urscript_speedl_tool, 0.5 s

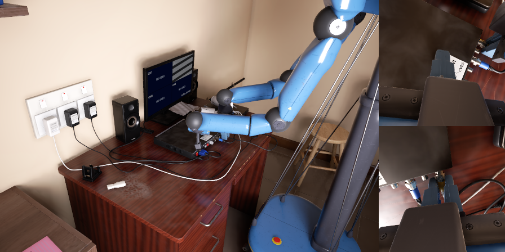R 200 686 1180, 12 98 16, 56 -20 81, 12. L 87 654 1156, 22 64 74, 96 1 -29, 0. Base. Camera 708, 2 48 88, 100 -3 0

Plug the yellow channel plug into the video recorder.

speedl(in_tool([-0.001, 0.003, 0.001, 0.69, 0.01, -0.01]), a=5) # right
rq_move(255) # right
speedl(in_tool([0.000, 0.000, 0.000, 0.00, 0.00, 0.00]), a=5) # left
rq_move(255) # left
set_base([0.000, 0.000, 0.000])
